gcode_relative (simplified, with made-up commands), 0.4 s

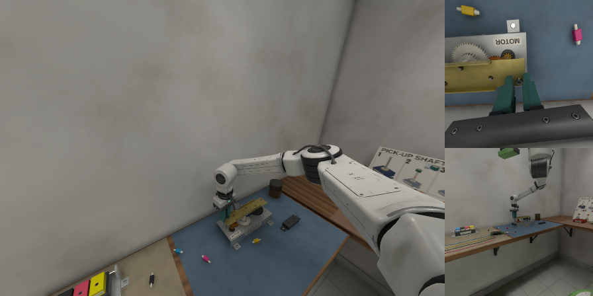R 766 -317 984, 0 0 -100, 28 96 0, 17. Base. Camera 493 117 1530, 51 -78 -37, -84 -55 0

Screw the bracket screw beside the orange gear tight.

G91 G1 X0.2 Y-0.1 Z-0.4 A0.0 B0.0 C0.0 S0.0
